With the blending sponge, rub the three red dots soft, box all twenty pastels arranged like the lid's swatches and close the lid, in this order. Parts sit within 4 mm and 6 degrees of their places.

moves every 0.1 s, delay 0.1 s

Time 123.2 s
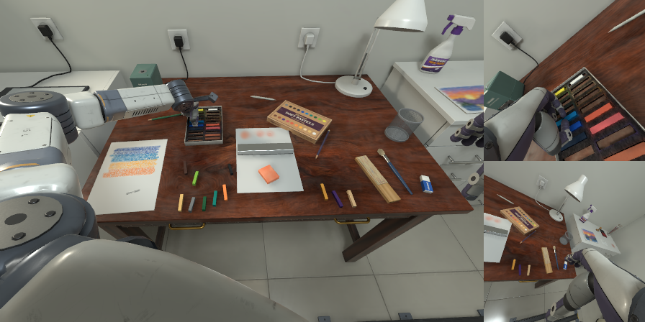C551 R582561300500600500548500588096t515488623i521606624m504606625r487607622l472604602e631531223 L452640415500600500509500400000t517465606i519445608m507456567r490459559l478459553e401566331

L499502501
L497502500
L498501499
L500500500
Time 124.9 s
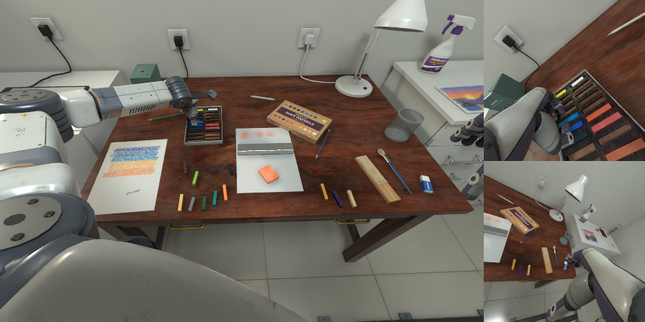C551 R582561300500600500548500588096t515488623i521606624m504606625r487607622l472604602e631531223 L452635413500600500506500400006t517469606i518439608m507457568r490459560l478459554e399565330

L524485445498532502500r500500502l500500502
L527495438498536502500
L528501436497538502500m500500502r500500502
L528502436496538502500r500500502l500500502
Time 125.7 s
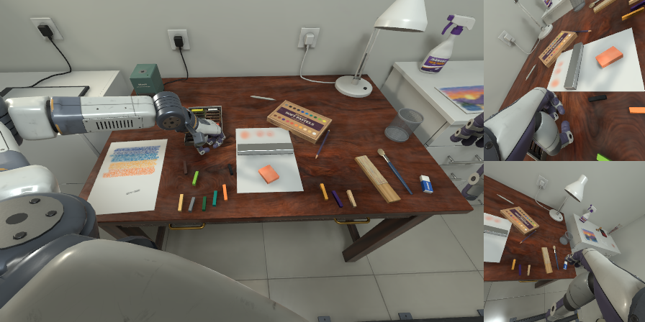C551 R582561300500600500548500588096t515488623i521606624m504606625r487607622l472604602e631531223 L473630365493600498421493440006t517468606i518438608m506457574r490459565l478459558e386558318

L525505445497532501500r500501501l501501501e505502506
L521508454497527501500e508503509
L514512469498519501500
L508515481499511501500
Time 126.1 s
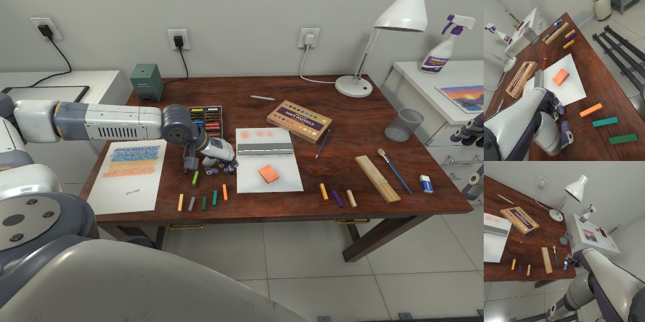C551 R582561300500600500548500588096t515488623i521606624m504606625r487607622l472604602e631531223 L482632345490599499403490478006t517468606i518438608m506457574r490460566l479461559e387559320

L503512491499505500500
L501507497
L500503500
hold
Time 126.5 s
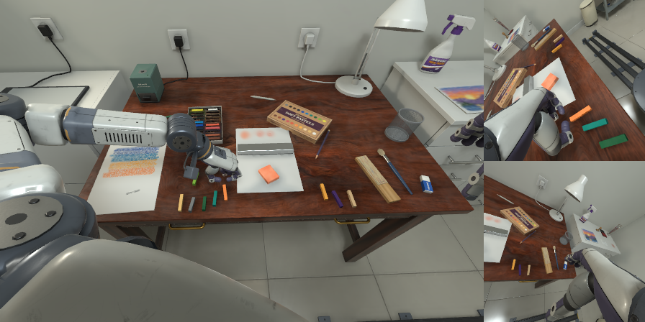C551 R582561300500600500548500588096t515488623i521606624m504606625r487607622l472604602e631531223 L483637341490599499402489485006t517468606i518438608m506457574r490460566l479461559e389561321

hold
L501504494
L502508488
L503511483
L503511484
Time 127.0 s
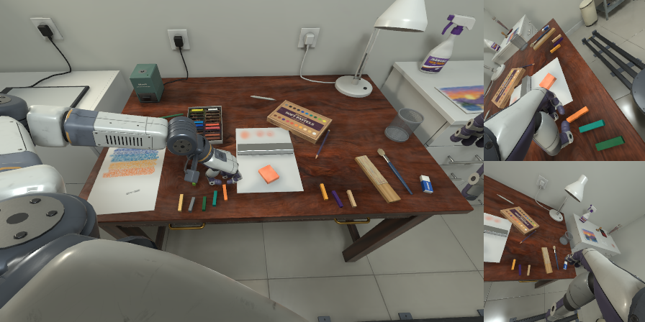C551 R582561300500600500548500588096t515488623i521606624m504606625r487607622l472604602e631531223 L484638339489599498402489484006t517468606i518438608m506457574r490460566l479461559e389561322

L502510489
L501508494
hold
hold
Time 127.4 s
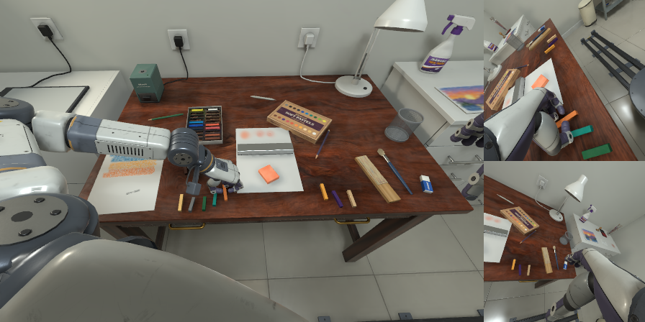C551 R582561300500600500548500588096t515488623i521606624m504606625r487607622l472604602e631531223 L484643334489599498402489484006t517468606i518438608m506457574r490460566l479461559e390563322

L500500500
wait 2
Lt500495500i501505500
hold
Li501505500
Li500506499
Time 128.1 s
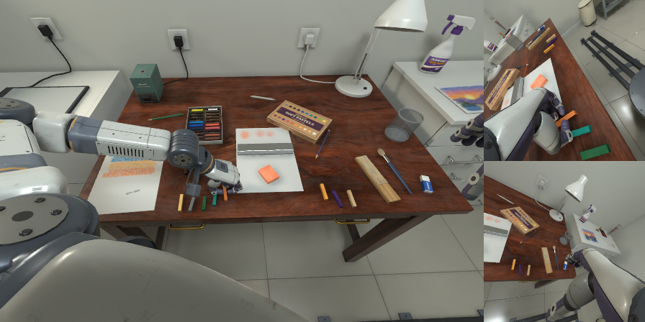C551 R582561300500600500548500588096t515488623i521606624m504606625r487607622l472604602e631531223 L484643334490599498402489484001t517465606i518441608m506457574r490460566l479461559e390563322

hold
Lt500502499i500502498
Lt501499498i501502498m500500497r500500498l500500498
Lr500500497
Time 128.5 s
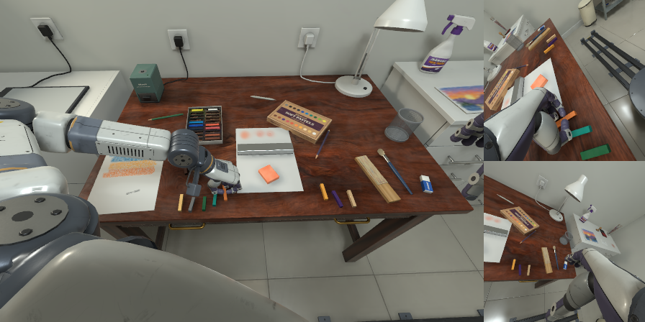C551 R582561300500600500548500588096t515488623i521606624m504606625r487607622l472604602e631531223 L484643334490599498402489484000t517465607i519444608m506457574r490460566l479461559e390563322

L500495500t500497499i500503500m500500497l500500497
L500485500t500497499m500500497r500500497
L498474511501494500500i500503499m500500497r500500497l500500498
L494467529501484499500t501496499i501503498m500500497l500499498
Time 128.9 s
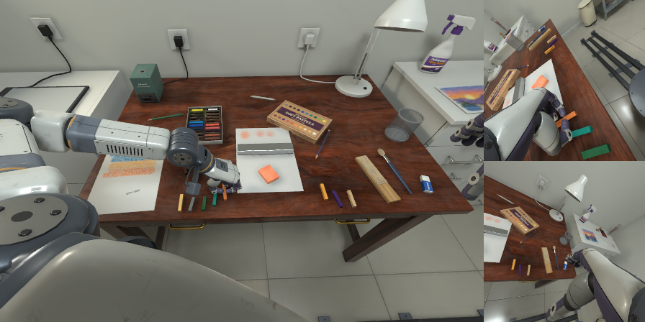C551 R582561300500600500548500588096t515488623i521606624m504606625r487607622l472604602e631531223 L484640334490599498402490484000t517465606i519445608m506457571r490460563l479461556e389562321

L490471549501474499500m500500497r500499498
L486484564502466498500l500499498
L485495573502461498500
L484500575503460498500
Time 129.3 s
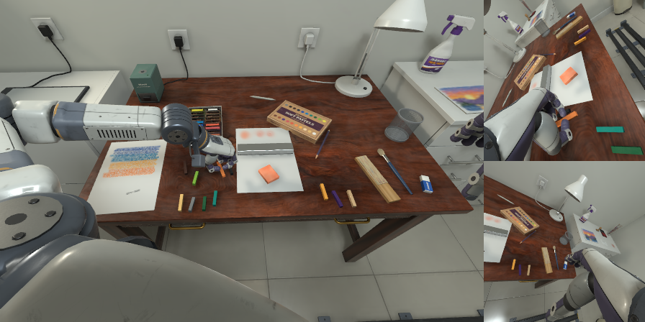C551 R582561300500600500548500588096t515488623i521606624m504606625r487607622l472604602e631531223 L481630352492600497412491454000t518465607i519445608m506456567r490459560l478460554e387559320

L485501575503460499500e516505516
L484501576503459499500e520507519
L485500574503460499500e525508522
L485501572503461499500
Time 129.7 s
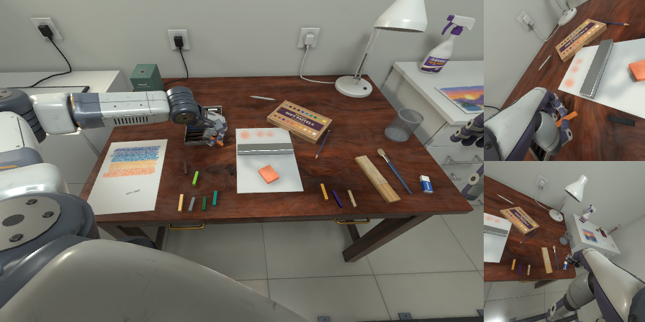C551 R582561300500600500548500588096t515488623i521606624m504606625r487607622l472604602e631531223 L475629382496600497450495414000t518465607i519445608m506456567r490459560l478459553e392561325

L486503568503464499500
L488508558503468499500
L491514543503476499500
L495518526502485500500
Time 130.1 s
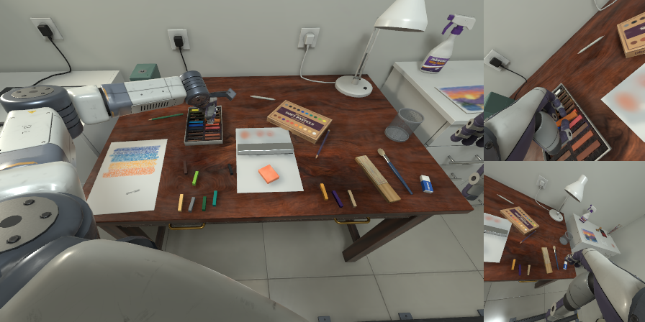C551 R582560300500600500548500588096t515488623i521606624m504606625r487607622l472604602e631531223 L469630409500600498498498400000t518465607i519445608m506456567r490459560l478459553e404565334

L498518512501493501500
L500512504
L500506500
hold
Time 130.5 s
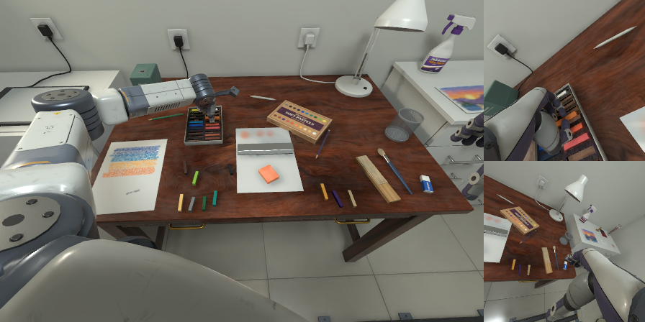C551 R582560300500600500548500588096t515488623i521606624m504606625r487607622l472604602e631531223 L468636416500600500512500401000t518465607i519445608m506456567r490459560l478459553e411569336

hold
hold
L499505501493499499500
L499508502488499499500
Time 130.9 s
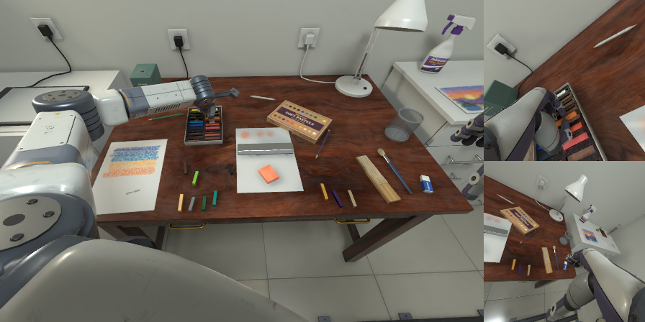C551 R582560300500600500548500588096t515488623i521606624m504606625r487607622l472604602e631531223 L468637416500600500512500401000t518465607i519445608m506456567r490459560l478459553e410569336

L500507503490499499500
L501505502
L501503499499500500500
hold
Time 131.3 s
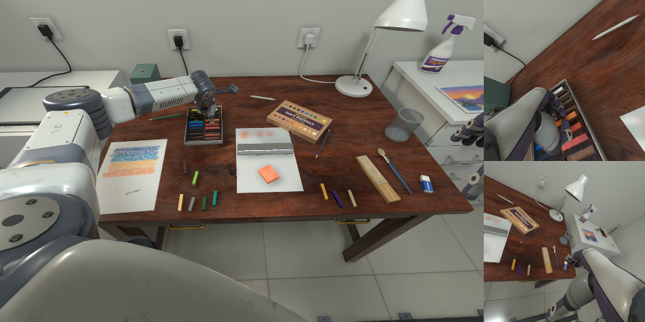C551 R582561300500600500548500588096t515488623i521606624m504606625r487607622l472604602e631531223 L467639416501599489513489401000t518465607i519445608m506456567r490459560l478459553e414570338

L501503499
L501502502
L499502501
L497501500
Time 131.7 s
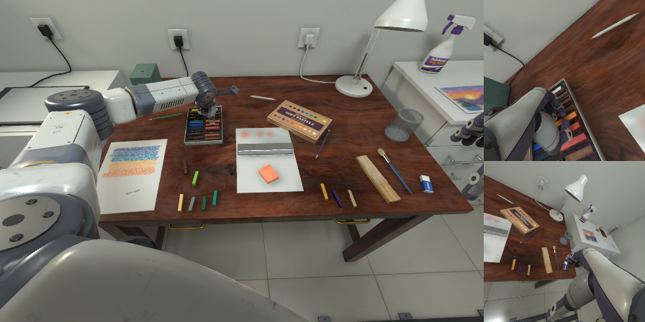C551 R582560300500600500548500588096t515488623i521606624m504606625r487607622l472604602e631531223 L468640416501599488513488402000t518465607i519445608m506456567r490459560l478459553e414570338

hold
L500501500
hold
hold
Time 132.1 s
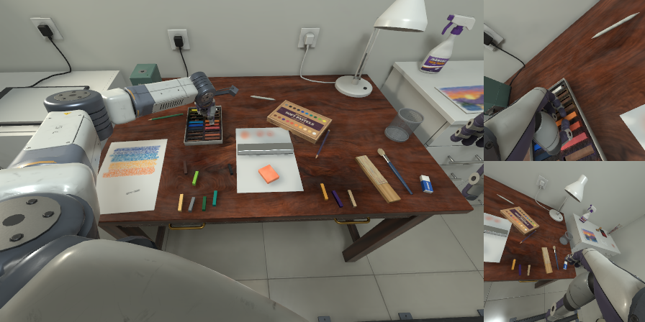C551 R582560300500600500548500588096t515488623i521606624m504606625r487607622l472604602e631531223 L467640416501599488513488401000t518465607i519445608m506456567r490459560l478459553e414570338

L500500500t500497498i500502500r500499499
L500499500t500499499i500501500r500499500
Lt500501500i500499500r500501500
L500497500t500504501i500497499r500501501
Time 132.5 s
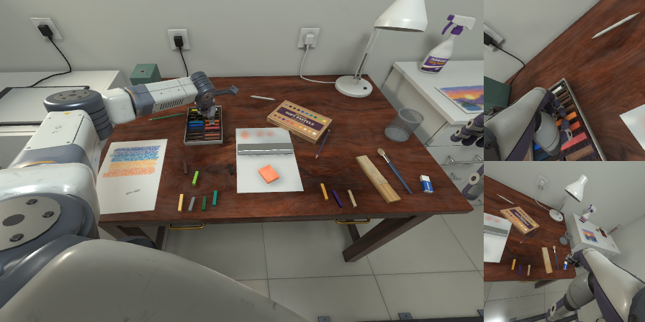C551 R582560300500600500548500588096t515488623i521606624m504606625r487607622l472604602e631531223 L467640416501599488513488402000t518465607i519445608m506456567r491458559l478459553e414570338

L500489499t500505501i500495500e498493501
L501481495500503500500t500502500i499494500m500500503r500500502l500500502e492487499
L504476477500515499500i499496500m500500505r500500504l500500503e476486490
L506477456500528499500m500500506r500500504e462487480
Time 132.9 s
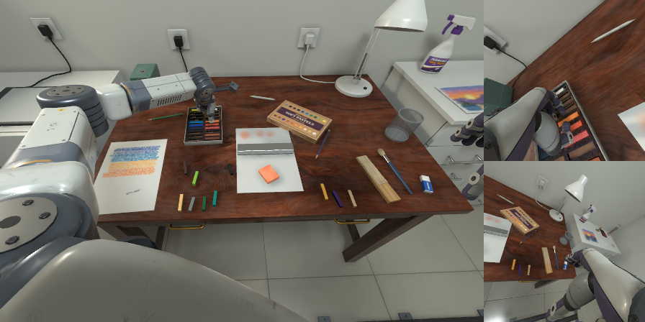C551 R582560300500600500548500588096t515488623i521606624m504606625r487607622l472604602e631530223 L468635414500599488509488401006t518469607i519439608m506457568r491459561l478459554e413567338

L507485440501537499500r500500504e456485474
L508494433501541499500l500500502e459487472
L509500431500543499500m500500502
L510501431500544499500l501502503
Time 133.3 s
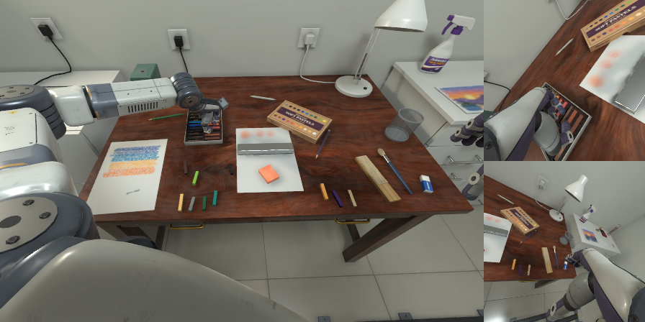C551 R582560300500600500548500588096t515488623i521606624m504606625r487607622l472604602e631531223 L471630387495599491453490412006t518468607i518438608m506457573r491459565l478459558e394561326

L510501431500544498500
L509501429500545498500l500501501
L509501431500543498500
L509502434500541499500
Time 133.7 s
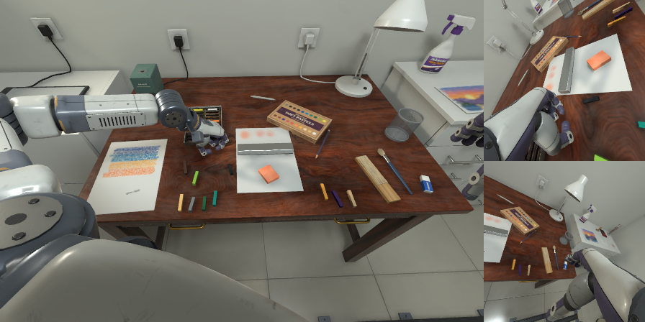C551 R582560300500600500548500588096t515488623i521606624m504606625r487607622l472604602e631531223 L475630360492600496411491455006t518468607i518438608m506457574r491459566l478461559e385558318

L508505442500537499500
L506508451500532499500
L504512465500523499500
L503514478500514499500
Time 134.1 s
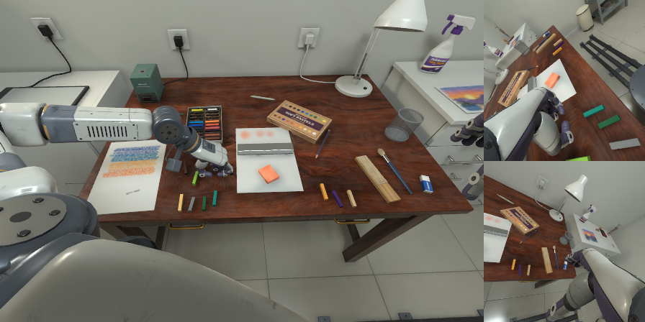C551 R582561300500600500548500588096t515488623i521606624m504606625r487607622l472604602e631531223 L477633341492600500400492495006t518468607i518438608m506457574r491459566l478461559e384557316

L502512491
L501507497
L500503500
hold
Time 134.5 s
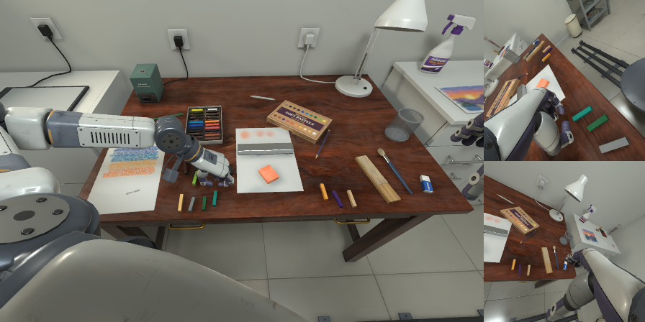C551 R582561300500600500548500588096t515488623i521606624m504606625r487607622l472604602e631531223 L478636337493600501400493502006t518468607i518438608m506457574r491459566l478461559e384559316

hold
hold
L499504493500501500500
L499508486
L499511481
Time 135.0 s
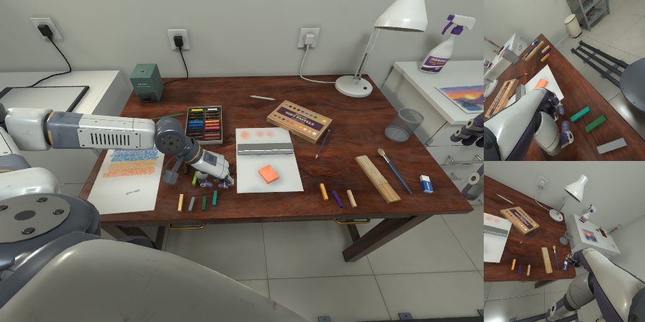C551 R582561300500600500548500588096t515488623i521606624m504606625r487607622l472604602e631531223 L477638336493600501400493503006t518468607i518438608m506457574r491459566l478461559e384559316

L499511482
L500510487
L500508493
hold
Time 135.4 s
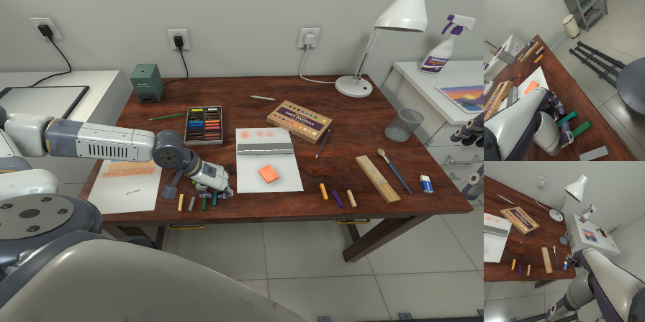C551 R582560300500600500548500588096t515488623i521606624m504606625r487607622l472604602e631531223 L477642330493600501400493503006t518468607i518438608m506457574r491459566l478461559e384560315

hold
L500500500
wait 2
Lt500495499i500505500
hold
Lt500496500
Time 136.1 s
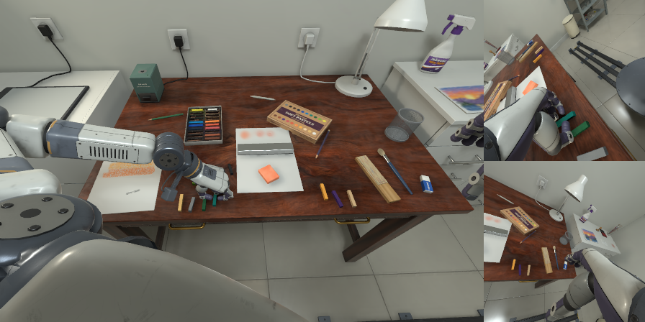C551 R582560300500600500548500588096t515488623i521606624m504606625r487607622l472604602e631531223 L477643329493600501400493503005t518467607i518439608m506457574r491459566l478461559e384560316

Li501505500
Lt500499500i501505500
Lt500503500i500501500
Lt500500498i500502498m500500498r499500499l501500499
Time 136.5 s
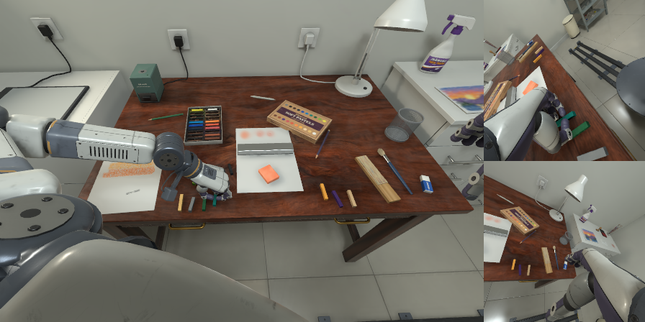C551 R582560300500600500548500588096t515488623i521606624m504606625r487607622l472604602e631531223 L477642329493600501400493503000t518464607i519444609m506457574r491459566l478461559e384560316

Lt500498498m500500497r499500497l501500497
L500495500t500496499i500503499m500500497
L500486500t500497499m500500497r500500497
L497475510500495500500m500500497r500500497l500499498
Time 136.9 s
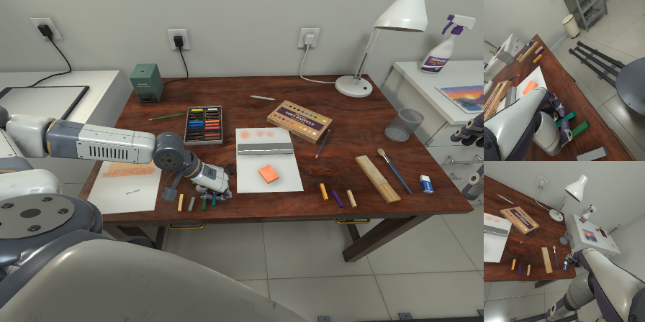C551 R582560300500600500548500588096t515488623i521606624m504606625r487607622l472604602e631531223 L477642329493600501400493503000t518465606i519445608m506457572r490460563l479461557e384560315

L492467526500486500500i501504498m500500497
L487471545501476499500m500500497r500499498l500499498
L483483560501468499500r500499498
L480495567501463499500
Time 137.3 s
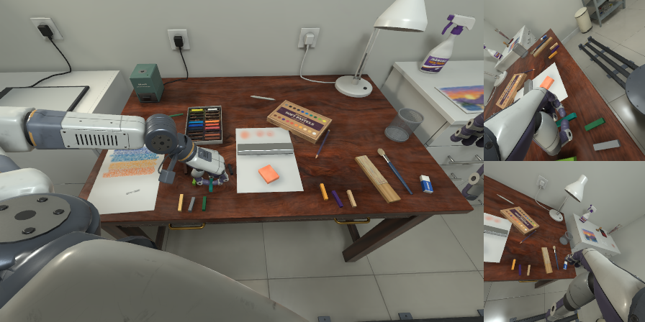C551 R582560300500600500548500588096t515488623i521606624m504606625r487607622l472604602e631531223 L474631339493600500401493485000t517465606i519445608m507457568r490459560l478460555e380555312

L479499571501461499500
L479500571502461499500
L480500570502462499500
L479500570502461499500e514507518
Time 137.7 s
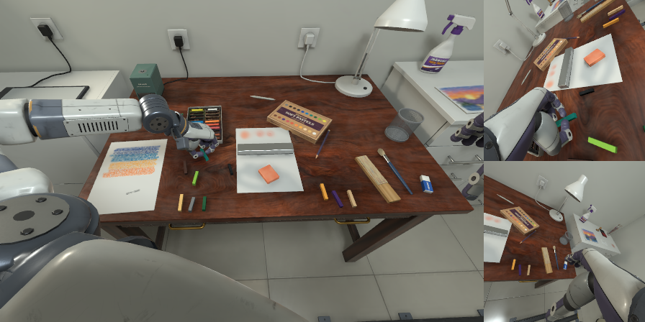C551 R582560300500600500548500588096t515488623i521606624m504606625r487607622l472604602e631531223 L466629366495600498422495438000t517465606i519445608m507457567r490459559l478460554e381556313

L479501570502461499500e519509522
L480501571502461499500e523510525
L481501568502463500500e527511527
L482503564502465500500e530513527
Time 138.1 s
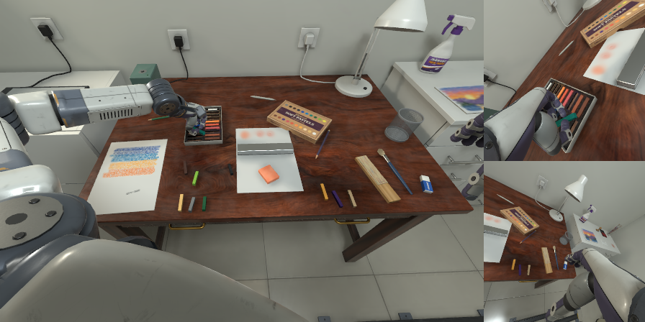C551 R582561300500600500548500588096t515488623i521606624m504606625r487607622l472604602e631531223 L458629394499600498465498406000t517465606i519445608m507457567r490459559l478460554e388559321

L484508554502470500500e530514524
L488514540502478500500
L493518524501487501500
L498517510501494501500
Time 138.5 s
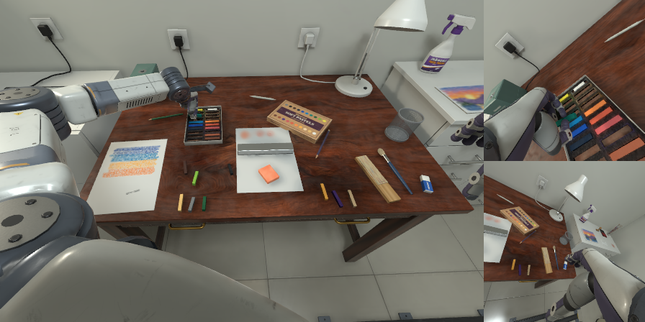C551 R582560300500600500548500588096t515488623i521606624m504606625r487607622l472604602e631530223 L451632416501600499506499400000t517465606i519445608m507457567r490459559l478460554e400564330

L500512503
L500506500
hold
L501501500500500500500
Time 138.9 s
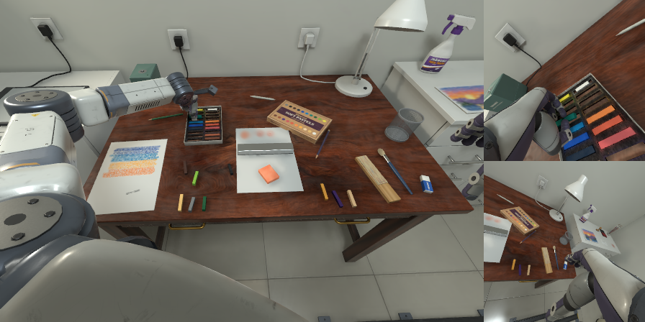C551 R582560300500600500548500588096t515488623i521606624m504606625r487607622l472604602e631531223 L451637419500600500512500401000t517465606i519445608m507457567r490459559l478460554e403567332

L500500500
hold
L500500500499499500500
L500503502494497500500
L500506503489495499500
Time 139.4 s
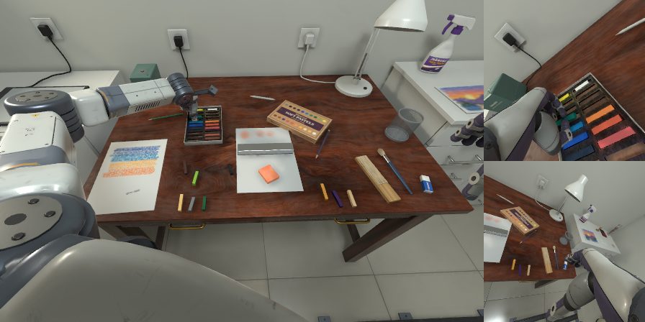C551 R582560300500600500548500588096t515488623i521606624m504606625r487607622l472604602e631531223 L451637419500600500512500401000t517465606i519445608m507457567r490459559l478460554e403567332

L500506504491496499500
L501505502
L501503499
L501502497
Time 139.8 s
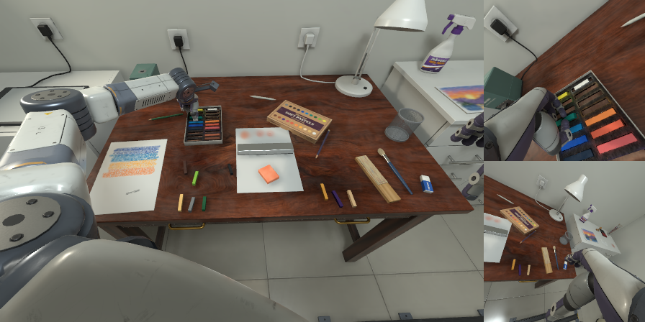C551 R582561300500600500548500588096t515488623i521606624m504606625r487607622l472604602e631531223 L451639420501599489517489402000t517465606i519445608m507457567r490459559l478460554e407568335

L501503499
L500503502
L499502502
L497500500
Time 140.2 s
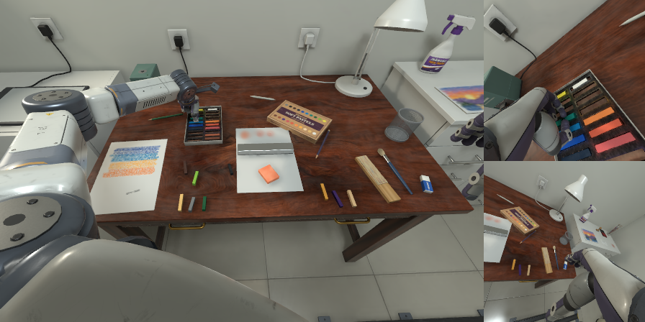C551 R582560300500600500548500588096t515488623i521606624m504606625r487607622l472604602e631531223 L451640420501599489517489402000t517466606i519445608m507457567r490459559l478460554e408568335

L498500499
L500500499t501496498i500503498m500499499
hold
L501500500
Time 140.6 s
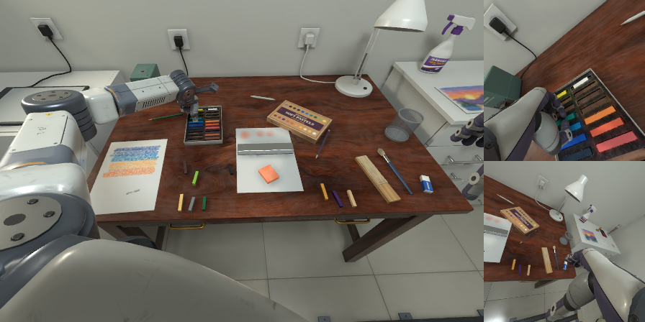C551 R582560300500600500548500588096t515488623i521606624m504606625r487607622l472604602e631531223 L451640420501599489517489402000t517466606i519445608m507456567r490459559l478460554e407568335

hold
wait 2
L500499500t500498499i500501499
L500498500t499500500i500501500
Lt500502500i500498500
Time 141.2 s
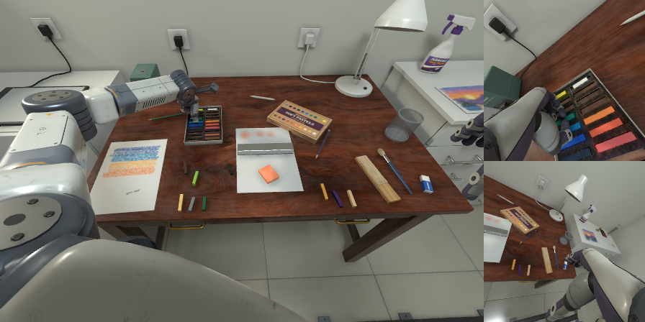C551 R582560300500600500548500588096t515488623i521606624m504606625r487607622l472604602e631531223 L451640420501599489517489402000t517466606i519445608m507456566r490459559l478460554e407568335

L500497500t500505500i499495500
L501489499t500504500i499493500m500500501r500500501l500500501
L506480496500502500500t500501500m500500502r500501503l500500502
L522476485501510499500m500500505r500501505
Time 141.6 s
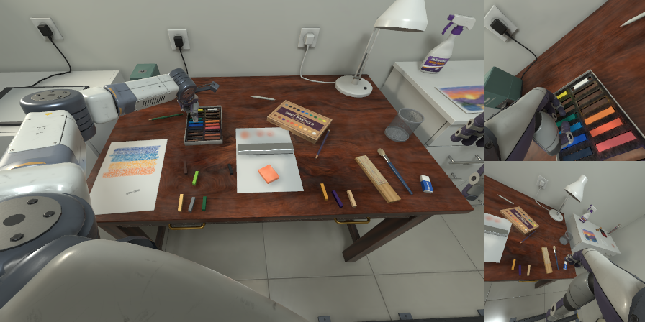C551 R582560300500600500548500588096t515488623i521606624m504606625r487607622l472604602e631531223 L451637419501599490517490402007t517470606i518440608m507456567r490459560l478460554e406567334

L541478472502518498500t501498500m500500506e490489496
L555486462502524498500m500501505l500500502
L561495457502527498500m500501503r500500502
L563501455502528498500r500500502
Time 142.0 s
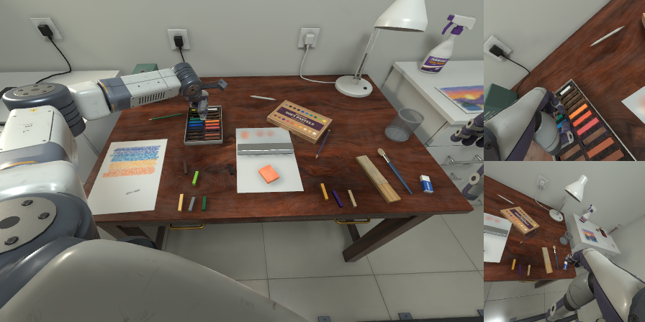C551 R582560300500600500548500588096t515488623i521606624m504606625r487607622l472604602e631531223 L465630410501600492496492400006t518468606i518438608m507456572r490460564l478460556e404564334

L562501456503528497500m500500501l500500501
L563501456503528497500e513505507
L564501455503528497500e517505509
L564500456502528497500l501500501e521506511
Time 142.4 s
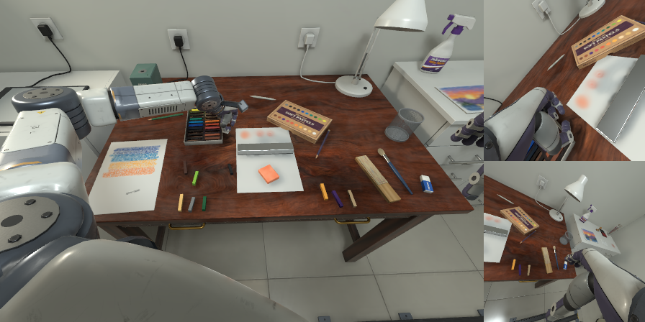C551 R582560300500600500548500588096t515488623i521606624m504606625r487607622l472604602e631531223 L490630392501600495458496409005t518468606i518438608m507457574r490460566l478460558e406566335

L562502456502528497500e525510511
L562501457502528497500l501501501e529509512
L563500456503528497500e534507513
L563500456503528497500
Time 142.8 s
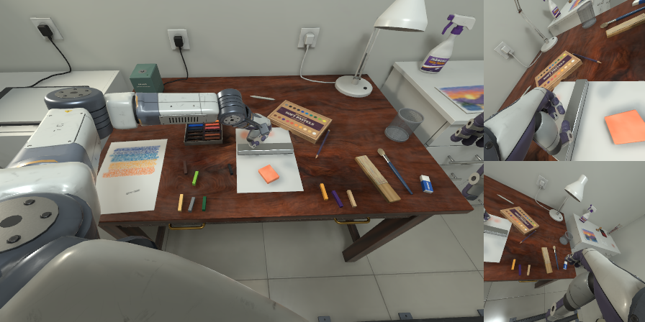C551 R582560300500600500548500588096t515488623i521606624m504606625r487607622l472604602e631531223 L516631374503600498426501433005t518468606i518438608m507457574r490460566l479460559e416570339

L562501456503527497500
L561501457502527497500
L558501459502526497500
L553503463502524497500e545502506
